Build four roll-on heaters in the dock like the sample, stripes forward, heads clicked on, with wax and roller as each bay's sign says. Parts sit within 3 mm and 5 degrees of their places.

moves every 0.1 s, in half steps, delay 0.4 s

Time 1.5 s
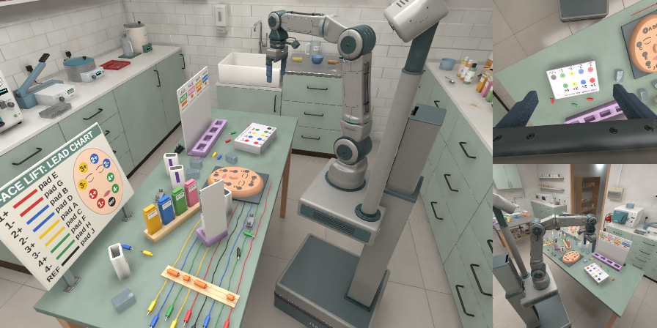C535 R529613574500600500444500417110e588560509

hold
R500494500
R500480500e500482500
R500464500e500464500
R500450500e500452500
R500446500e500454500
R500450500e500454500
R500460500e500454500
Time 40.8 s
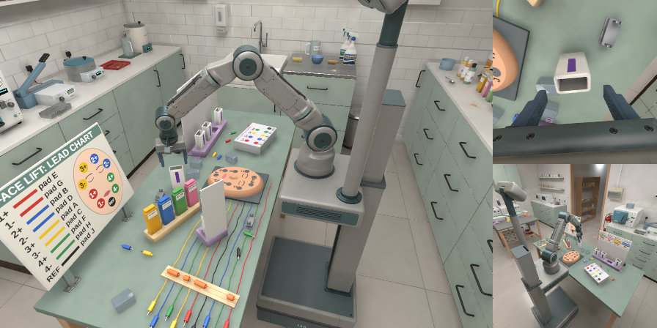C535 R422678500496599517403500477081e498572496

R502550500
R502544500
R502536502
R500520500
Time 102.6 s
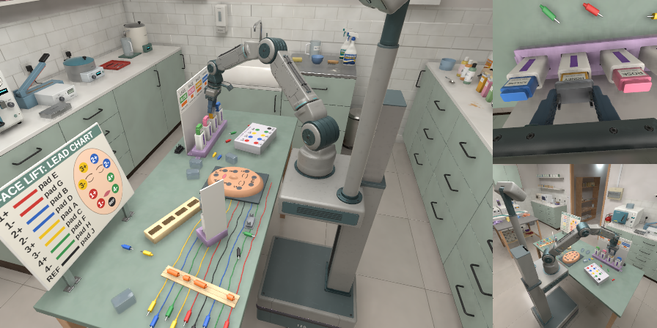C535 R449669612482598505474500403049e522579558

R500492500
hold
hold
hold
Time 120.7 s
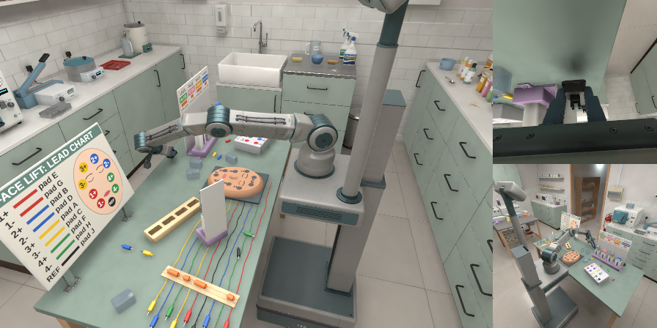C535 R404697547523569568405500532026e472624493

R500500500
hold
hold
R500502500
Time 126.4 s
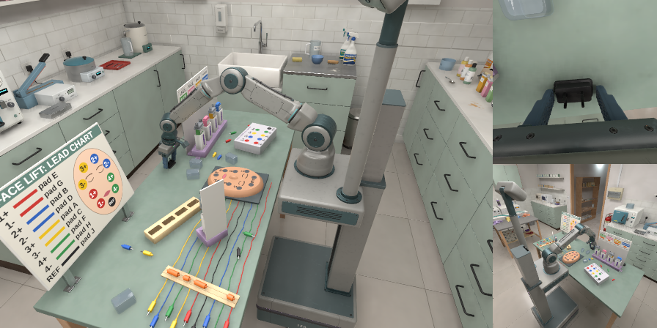C535 R403706540484598506467501406061e486599531

R502500500500500500490
R500500500500500500490
R500500500500500500490
R500500500
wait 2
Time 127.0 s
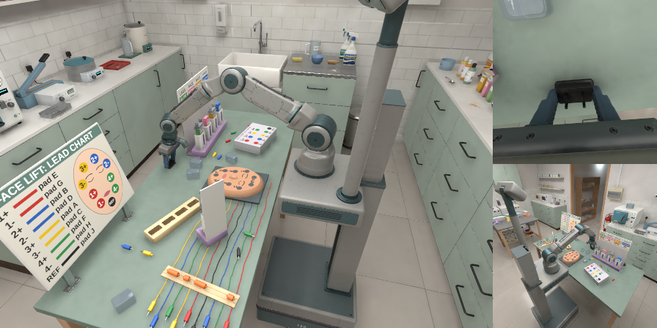C535 R403706540484598506467501406049e486599531

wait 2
R502484500
R504466500
R516444498500502502500
R530430497
R548408499502502504500
R560392500502500506500
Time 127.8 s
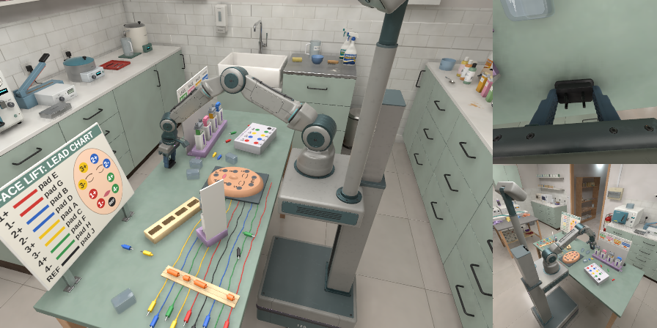C535 R403704540484598506467501406049e486598531

R566382506502500506500
R566380514502500506500
R565384530502500506500
R563388544502498506500
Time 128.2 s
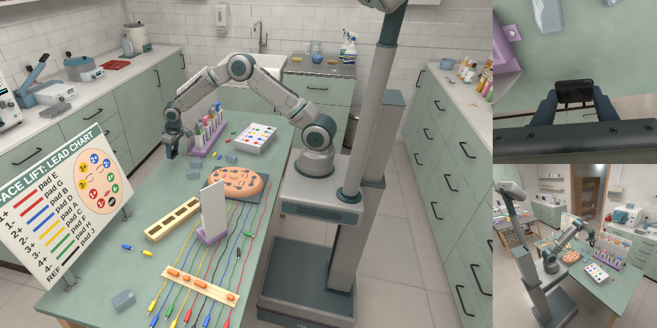C535 R410689540481598508466501406049e493586530

R560400568502496506500e587450518
R552414589500494506500
R545434611500494504500
R539454621500494504500
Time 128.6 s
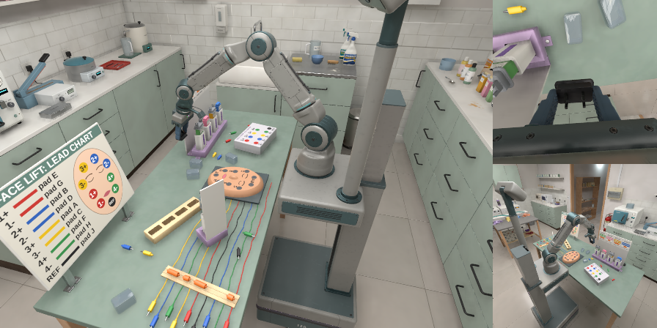C535 R423666544476597509466501406049e511566528

R534474629
R534488633502496502500
R534496635502496500500
R536504633
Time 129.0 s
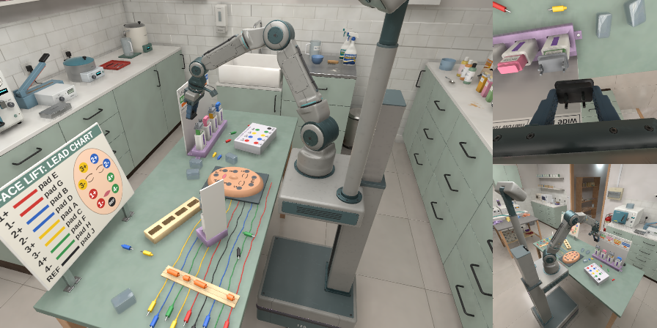C535 R433649563472596509470500405049e526559532

R540512631500498498500
R544518631498498496500
R546526629498498492500
R545536623498500490500e494568572
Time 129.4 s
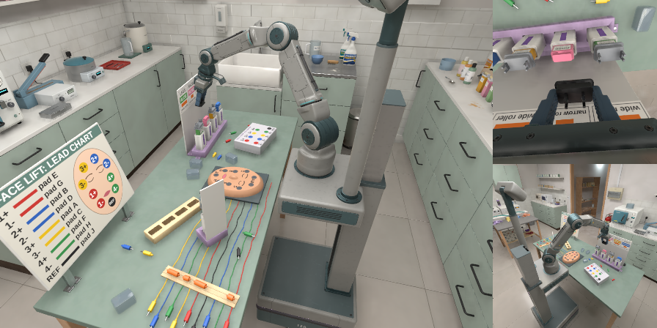C535 R440647589471595509473501404049e531562543

R539548609498500488500e488576566
R535552593498500488500
R522546565498500490500
R513534540500500492500
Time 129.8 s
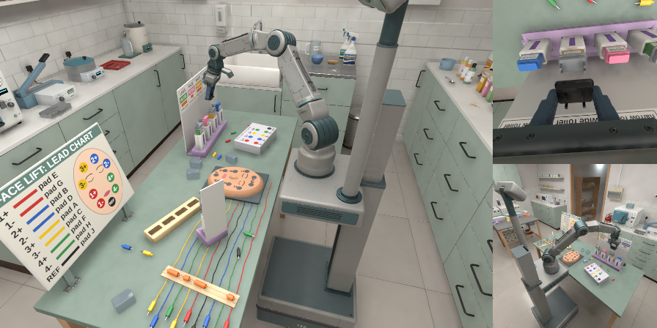C535 R448651615475596507474500403049e531572556

R504518518
hold
R500500500
hold
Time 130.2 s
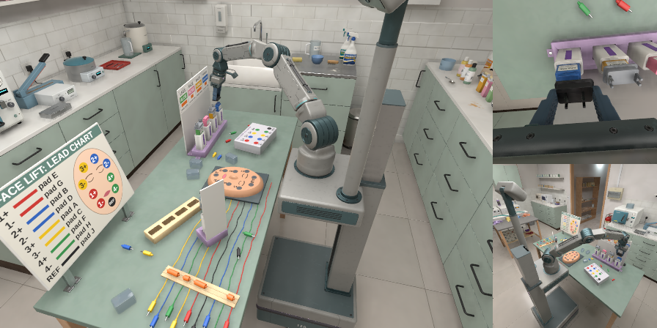C535 R454661632482598504474500403049e528587568

hold
R500508500
R502516500
R502522502
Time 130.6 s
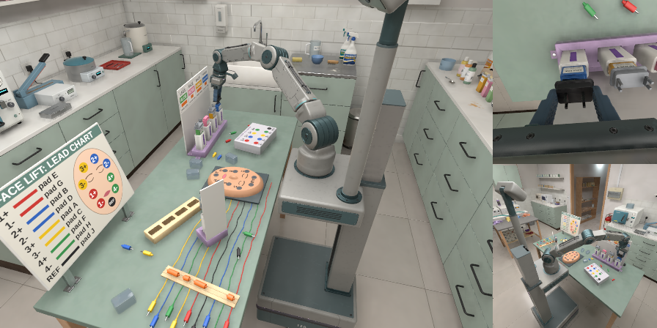C535 R455662634483598505474501403049e526589569

R500522502
R500520500
R500520500
R500518500
R500522500498500498500
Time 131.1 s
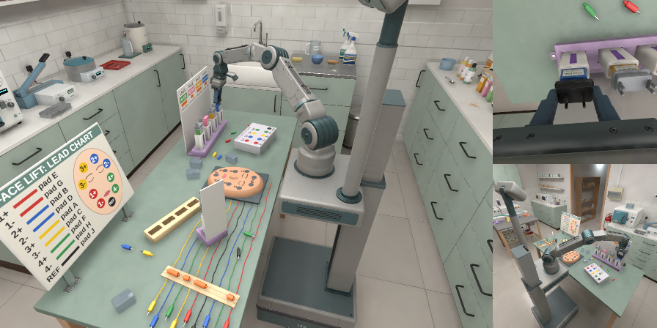C535 R455665634483598505474501403049e526590570

R500526500
R500532500
hold
hold
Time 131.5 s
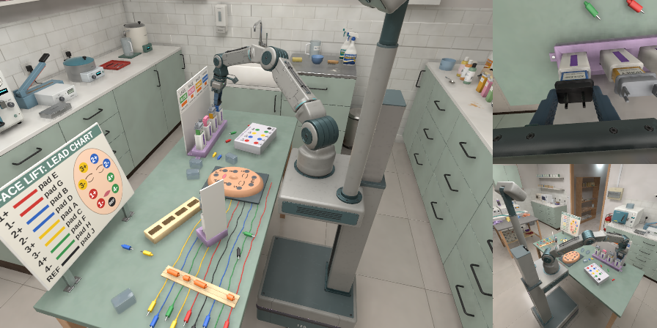C535 R455668634482598506474501403049e526591570

R500516500
R500506498
R500498498
R500492498
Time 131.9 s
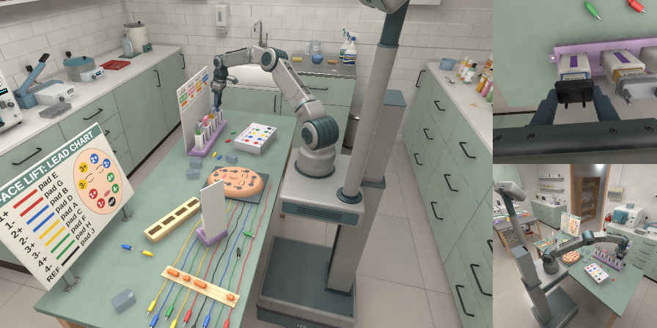C535 R455669634483598505474501403049e526592571

R500490498
hold
hold
hold
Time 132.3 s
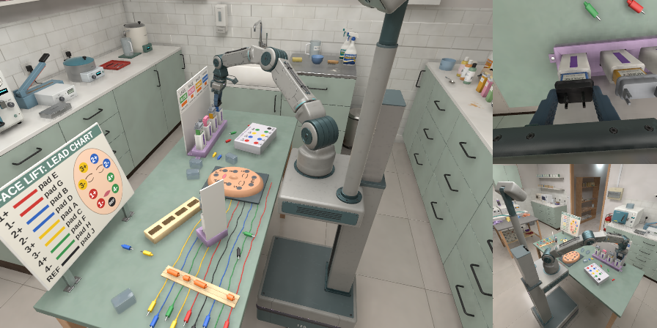C535 R455669634483599505474500403049e526592571

R500502500
R500506500
R500506500
R500502500500500500511
hold
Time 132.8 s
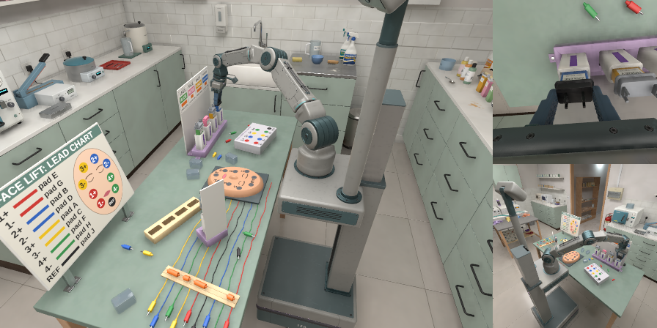C535 R455668634484599505474500403049e526591570

hold
hold
hold
hold
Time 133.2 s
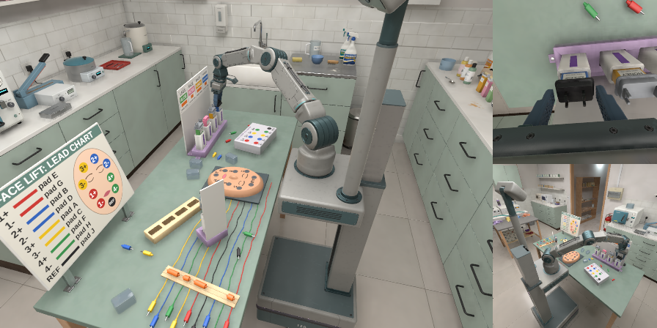C535 R455669634484599505474500403060e525592571

R500478500
R500458500
R500450496
R500462488500502500500
R499472464500504500500
R500476436500506500500
R497478402500506498500
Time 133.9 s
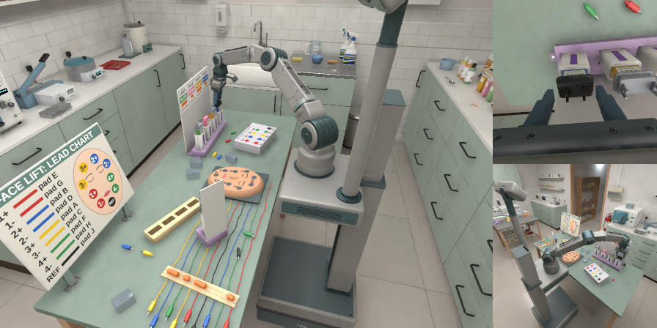C535 R455665634484599505474500403060e526591570

R495480380498504496500
R488484364498498494500
R488488360498494492500e508442438
R486492360498490492500
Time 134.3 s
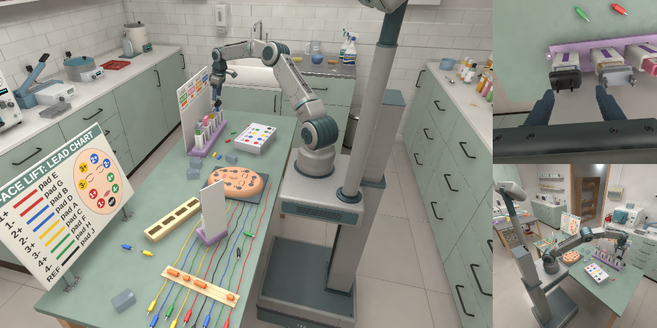C535 R454658627484599505472500404060e528583565

R484496362496488490467
R482498360496482490500
R480500360496480488500
R480502360498476488500
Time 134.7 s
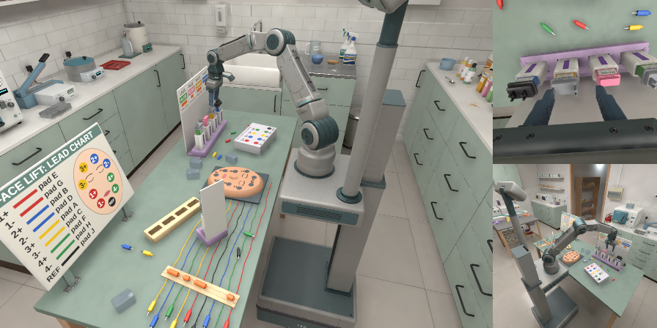C535 R453655602487599505472501404060e530569552

R480504362498474488500
R478506361498470488500
R478506363498468486500
R478508363500466486500e467506469
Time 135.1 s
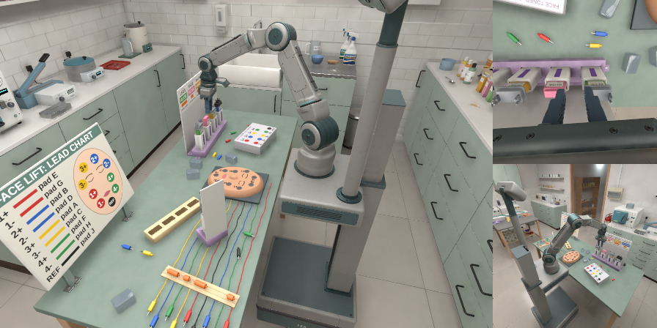C535 R450654574493600502483501401027e529562541

R478510365502464486500
R478512365502462488500
R476512365502458486500
R478514365504456486500
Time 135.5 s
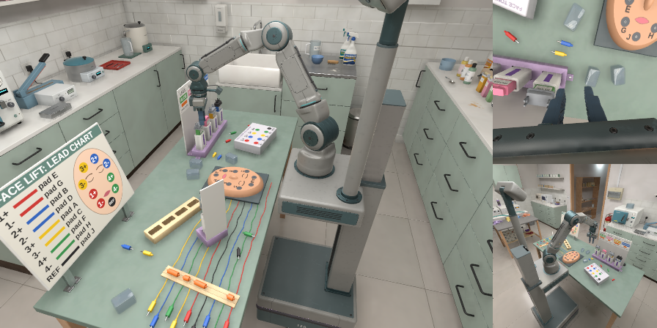C535 R446655546502600500503500400027e524560532

R478516365506454486500
R480518366506452488500
R478518369508450488500
R480520368508448490500
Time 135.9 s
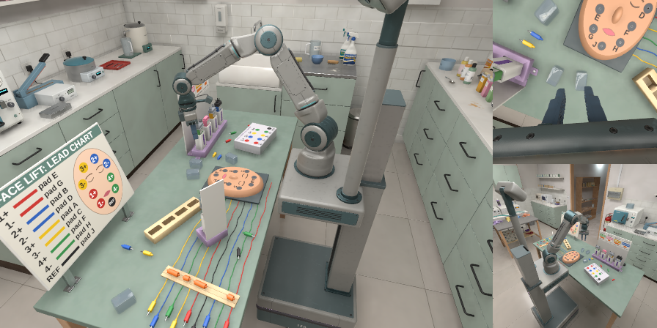C535 R442658519511599504529500404027e516562524

R480522366510444490500e440546432
R484524368510442492500e444550428
R484526370510440492500
R488528370512438494500
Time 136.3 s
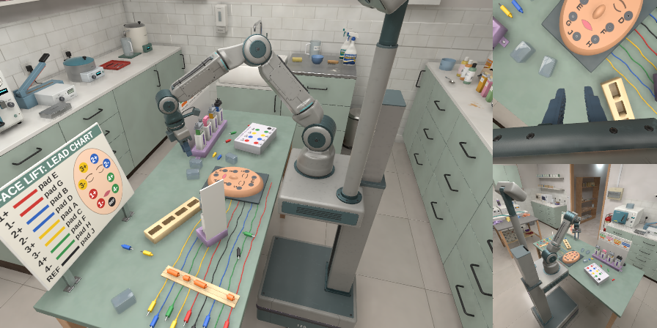C535 R438661492517598513559500419027e503568514

R490530368512434496500
R494534368512432498500
R498538370512428498500
R505542372512426500500
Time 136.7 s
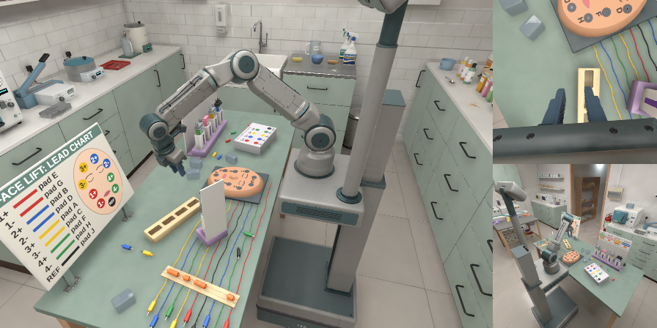C535 R435666465516595526586500449027e492578499

R511546372510424502500
R519548373510422504500e508536422
R527552377508422506500
R533556379508420506500
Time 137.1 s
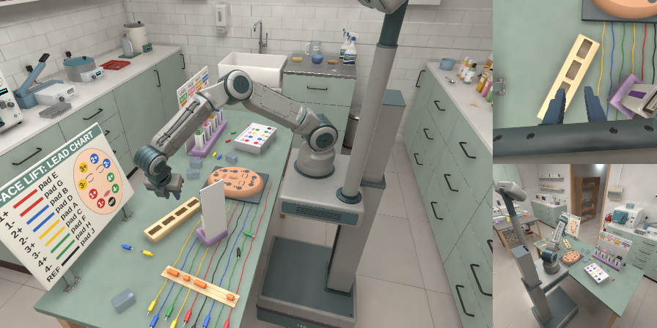C535 R434672439503592539600499494027e487588478

R539560383506420506500
R541558393506424506500
R540554409504434508500
R532540433502450506500
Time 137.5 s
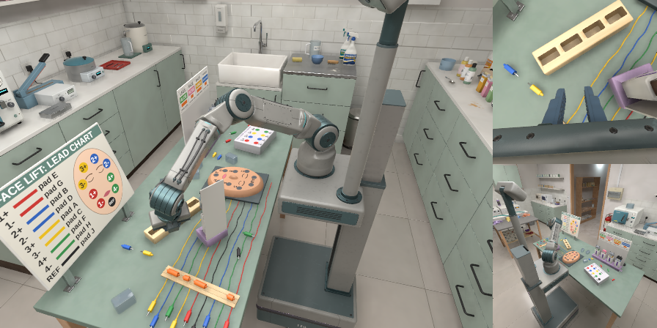C535 R437682413480589541589499546027e489596461

R523528455500466504500
R509514478500482502500e500508496
hold
hold
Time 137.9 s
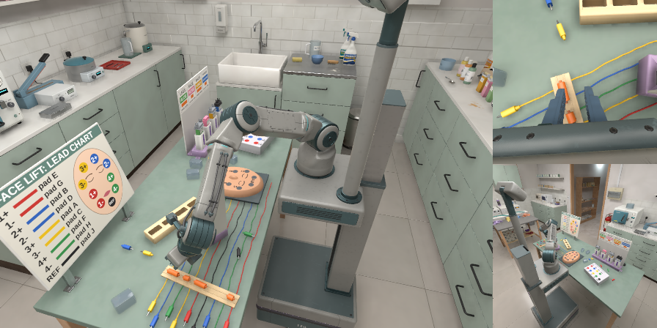C535 R445694392457586528554499584027e493601449

hold
hold
R506508500500494500500
R510518500500488500500
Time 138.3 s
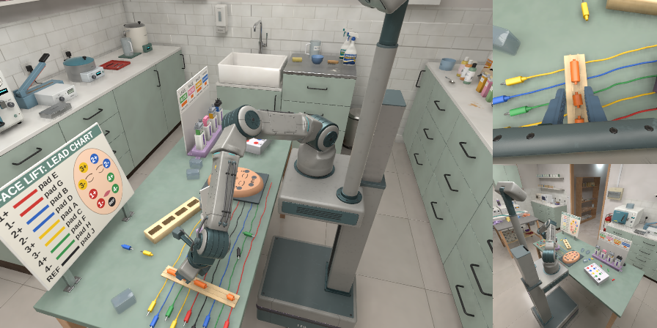C535 R449698386452585522540499592027e494602447

R510524500500488500500
R506524500500492500500
R502522500
R502518500500498500500
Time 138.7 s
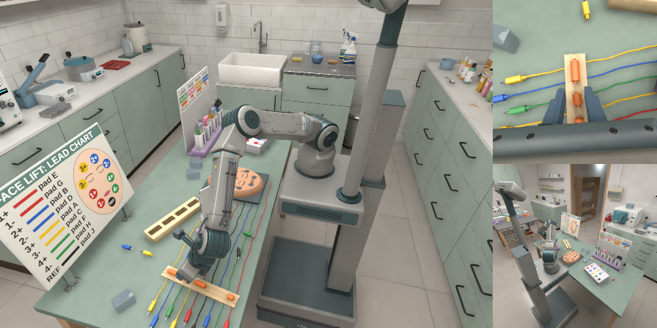C535 R449699386451585520538500593027e494602447

hold
hold
hold
R500500500500500500497
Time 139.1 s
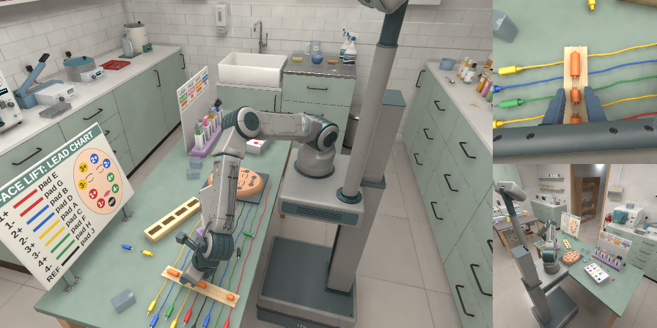C535 R450703386450585518533500594027e494603447

hold
R500500500500500500497
hold
R500498502500500500497
hold
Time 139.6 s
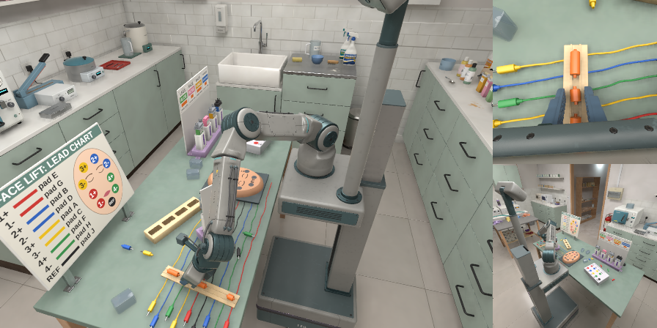C535 R450704385450585518533500594025e493604447

R500500500500500500497
hold
R500500500500500500497
hold
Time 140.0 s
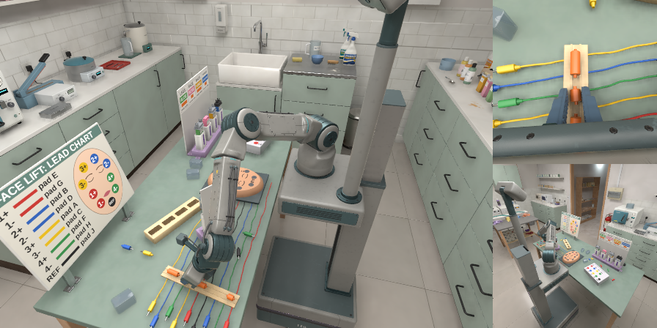C535 R450704385450585518533500594019e493604447

hold
hold
hold
hold
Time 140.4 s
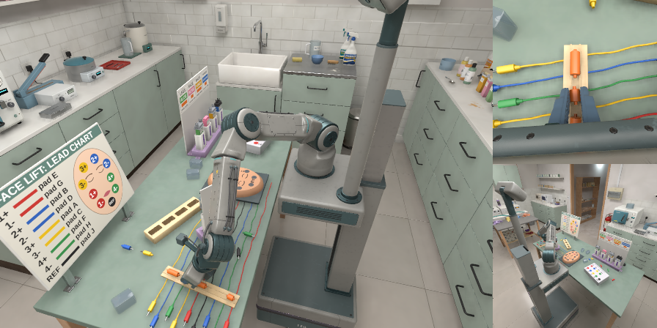C535 R450704385450585518533500594015e493604446

R500486502
R496472506498502498500
R485466520496506490500
R471468541491514480500
R454466567485520468500
R444460588481526461500e451490611
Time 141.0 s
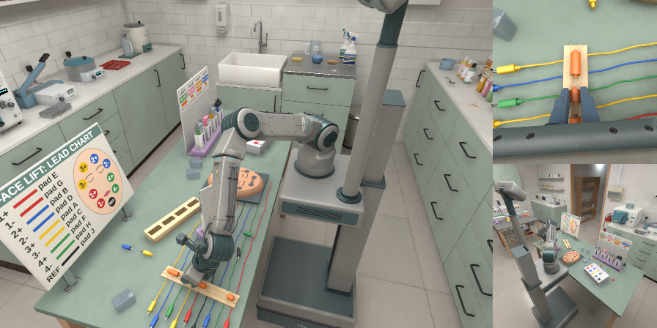C535 R450703386450585518533500594015e494603447

R443454604475528457500e450492629
R449452611473526459500e458494635
R461448617473524463500
R473446621477522469500
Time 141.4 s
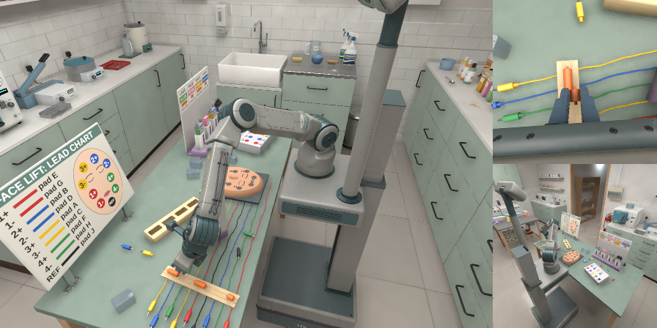C535 R445697392462591516541500591015e490599457

R487446624481520476500
R499448628486518484500
R510452632490518492500e535454621
R516456636494518496500e547452615
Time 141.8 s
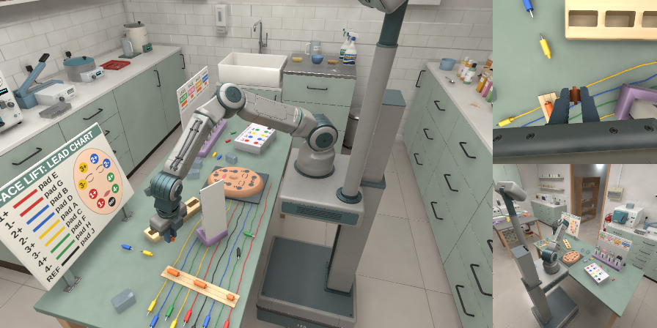C535 R435687414491600504557502582015e481597483

R520460636498518500500e557448602
R522462637502518504500e566444588
R524464637506520506500e574442576
R526468639508522506500e580446564
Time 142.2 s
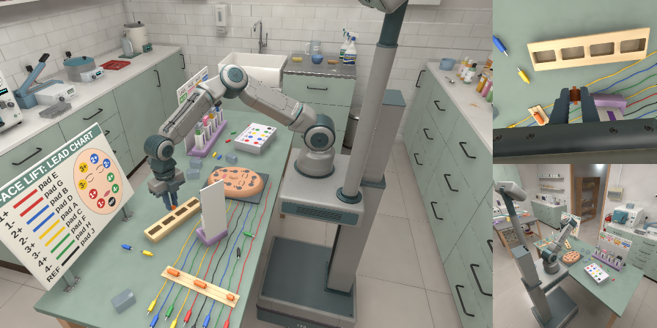C535 R433676439503600493567503574015e485589508

R526470639510522508500e581448554
R524474641512522508500
R524474641512522508500
R524478643514524508500
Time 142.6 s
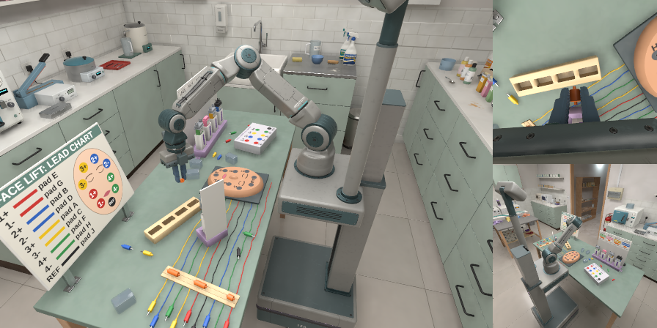C535 R437669467499600493576505564015e498578527

R524480643514524508500
R522480643516526508500
R520482646516526506500e554478513
R520484646518526506500e546484513
